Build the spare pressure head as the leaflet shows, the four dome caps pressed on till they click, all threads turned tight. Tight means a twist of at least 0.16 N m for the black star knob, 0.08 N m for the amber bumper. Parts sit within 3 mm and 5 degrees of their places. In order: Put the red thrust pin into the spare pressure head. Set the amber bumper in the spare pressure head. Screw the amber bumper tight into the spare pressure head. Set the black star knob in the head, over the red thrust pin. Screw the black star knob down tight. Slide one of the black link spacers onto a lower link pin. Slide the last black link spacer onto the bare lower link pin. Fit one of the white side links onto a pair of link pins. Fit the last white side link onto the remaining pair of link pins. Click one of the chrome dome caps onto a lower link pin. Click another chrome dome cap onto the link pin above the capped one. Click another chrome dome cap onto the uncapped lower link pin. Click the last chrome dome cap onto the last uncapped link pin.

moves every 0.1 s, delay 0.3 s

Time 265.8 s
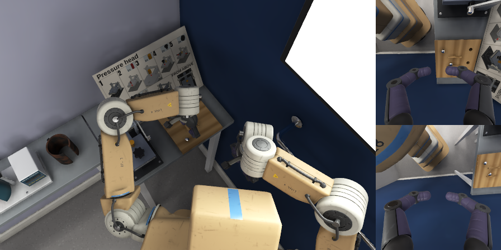C565 R543734327499600496456503590028t500477630i500522631e580665284 L501761372500600500442500582027t500522630i500478631e451682346

hold
hold
L501507506
L500518515e507509507
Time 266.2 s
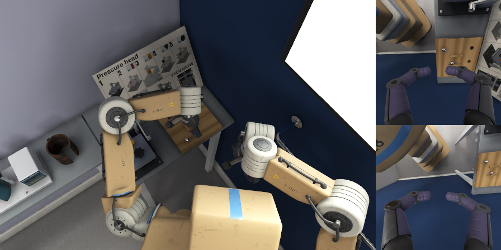C565 R542734327499600496456503590028t500477630i500522631e581665283 L501761373501600500443500582027t500522630i500478631e453682347

L502529525
L505536533
L507542537501501500500
L508542535
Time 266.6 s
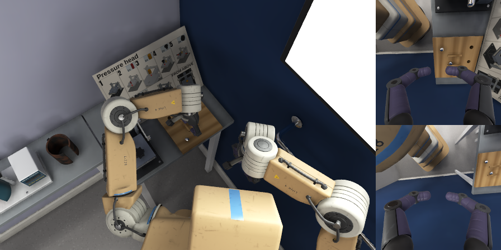C565 R543734327499600496456503590028t500477630i500522631e581665283 L501766377501600500443501582027t500522630i500478631e454684348

L508540530
L507535523501500500500
L506527514e519532508
L505519507e512523505
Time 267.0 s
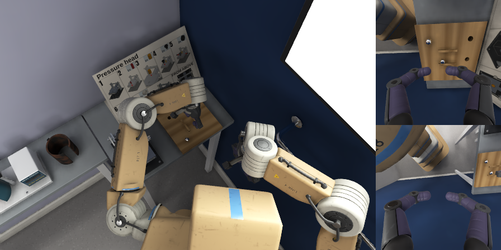C565 R543734327499600496456503590028t500477630i500522631e581665283 L504784392500600499443501582027t500522630i500478631e464695355

L502509501501500500500e507511502
hold
hold
hold
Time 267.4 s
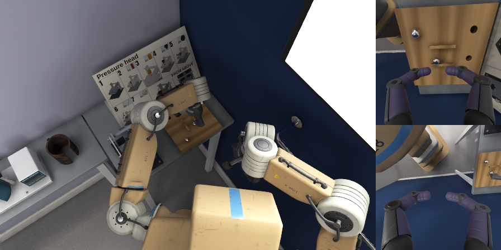C565 R543734327499600496456503590028t500477630i500522631e581665283 L506795398500600499444501583027t500522630i500478631e471707358

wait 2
L502498498
hold
L502498498
hold
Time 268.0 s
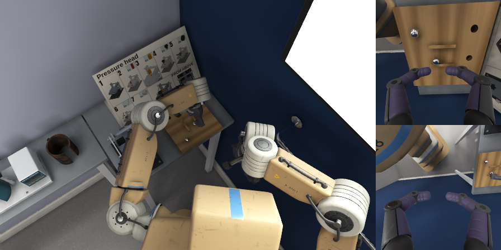C565 R543734327499600496456503590028t500477630i500522631e581665283 L506795398500600500443500583027t500522630i500478631e471707358

L500498498
hold
L501504497
L502512496
L503518496
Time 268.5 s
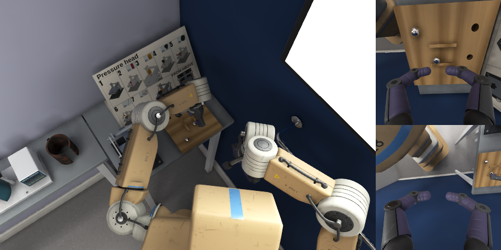C565 R543734327499600496456503590028t500477630i500522631e581665283 L507795398500600500443500582027t500522630i500478631e472707358

L503521496
L502518497
L500513498e502514502
L500507498e501512502
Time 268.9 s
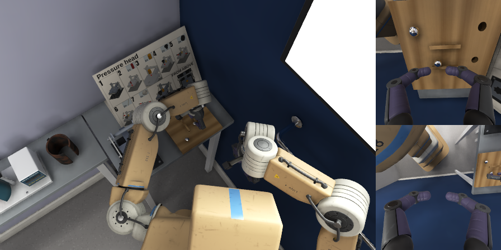C565 R543734327499600496456503590028t500477630i500522631e581665283 L508801397500600500443500582027t500522630i500478631e472710358

hold
hold
hold
Lt500495500i500506500
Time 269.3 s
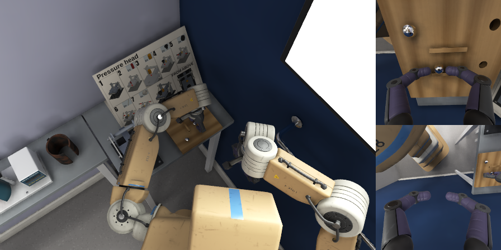C565 R543734327499600496456503590028t500477630i500522631e581665283 L508806397500600500444500583027t500522630i500478631e472715359

hold
Lt500496500i500506500
Lt500497500i500506500
Li500506500
Lt500502499i500501499
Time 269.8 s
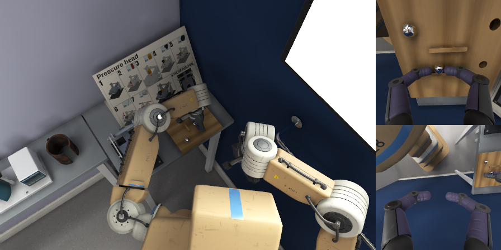C565 R543734327499600496456503590028t500477630i500522631e581665283 L508806397500600500443500583019t500518630i500482631e472716359

Lt500497497i500507495
Lt500491494i500515490
Lt500486492i500520487
hold
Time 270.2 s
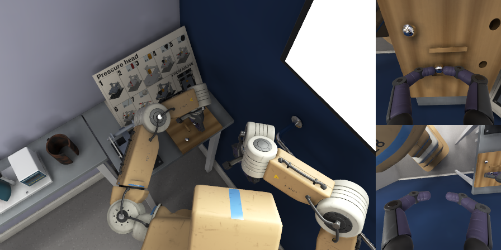C565 R543734327499600496456503590028t500477630i500522631e581665283 L508806397500600500443500583014t500517630i500486632e472716359

L500496498t500486492i500521487
L500490498t500486492
L500480499
L499467501500499499500t500486491
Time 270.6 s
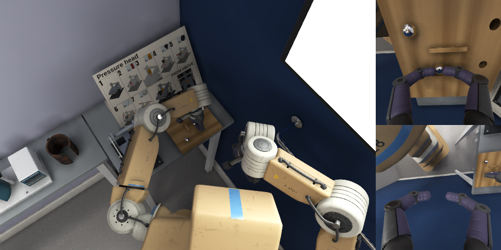C565 R543734327499600496456503590028t500477630i500522631e581665283 L508806397500600500443500583011t500516629i500488630e472716359

L496456503499495496500
L487448502499487491500
L478446498498479486500
L470451493496472481500e427483494
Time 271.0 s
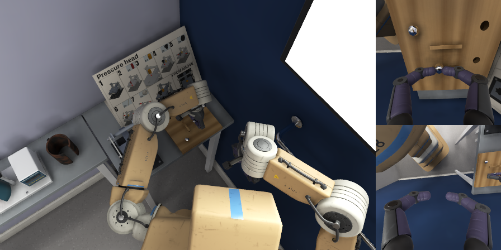C565 R543734327499600496456503590028t500477630i500522631e581665283 L508798398501600500443500582011t500515630i500488630e471711359

L465459489493467478500e418492487
L465468486491466478500e419504480
L465475484489466478500
L465479482487465478500
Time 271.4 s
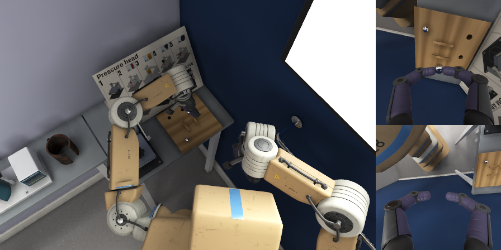C565 R543734327499600496456503590028t500477630i500522631e581665283 L500777398520598500424515563011t500515630i500488630e449701357

L466483482485466477500
L466487481485467478500
L465489480483467478500
L465491479482468477500
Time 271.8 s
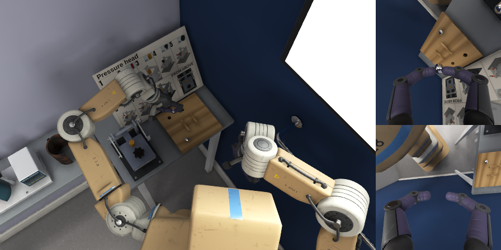C565 R543734327499600496456503590028t500477630i500522631e581665283 L486766392549587505414548516011t500515630i500488630e416707347

L465494479482469476500
L465496478482471476500
L465497477482472475500
L464500476481473473500e487531433
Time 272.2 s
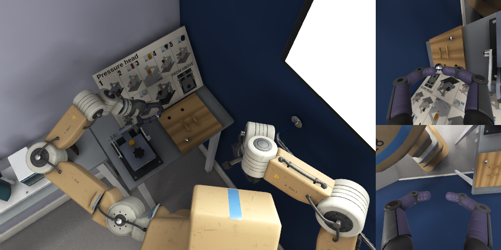C565 R543734327499600496456503590028t500477630i500522631e581665283 L471761385570569515439570464011t500515630i500488630e394720327

L463503475481475472500e497535433
L462507474481477470500
L461512472482479468500
L461517470482482467500
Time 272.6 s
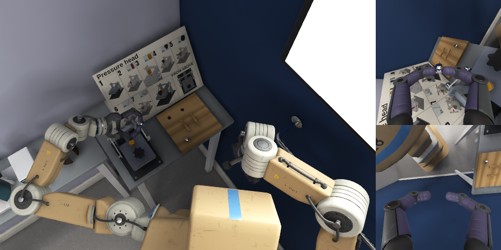C565 R543734327499600496456503590028t500477630i500522631e581665283 L456760377582548532488569428011t500515630i500488630e384733299

L462524469483485467500
L466534469484490469500
L474542472486494474500
L486544479489497484500
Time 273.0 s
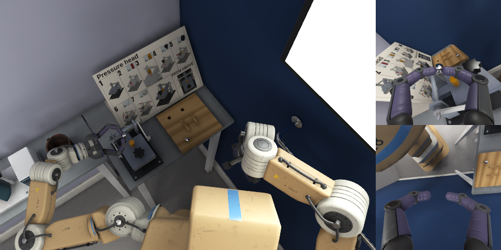C565 R543734327499600496456503590028t500477630i500522631e581665283 L440764366585520549539540417011t500515630i500488630e388747272

L496541486492499492500
L503530492
L505518496
L503507498
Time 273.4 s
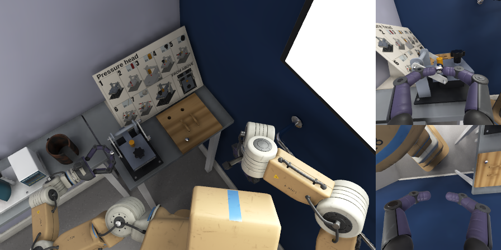C565 R543734327499600496456503590028t500477630i500522631e581665283 L428781355582500557557505418011t500515630i500488630e394755263

hold
hold
hold
hold
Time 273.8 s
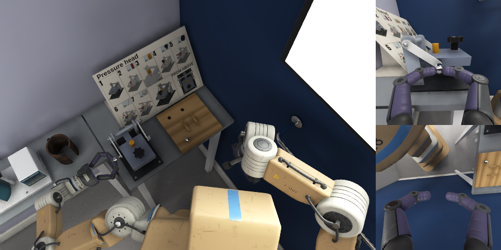C565 R543734327499600496456503590028t500477630i500522631e581665283 L429790353582499557557500418011t500515630i500488630e394757265

hold
L501498500
hold
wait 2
L501499499
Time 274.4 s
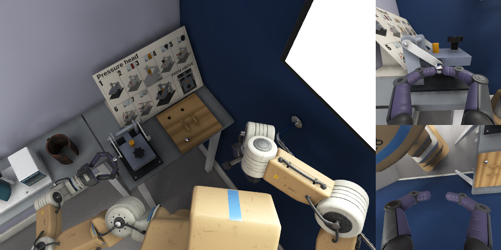C565 R543734327499600496456503590028t500477630i500522631e581665283 L429790353582500557557501418011t500515630i500488630e394757265

L502500500
L504501501
L504500502
L505499502499499500500
L505499502
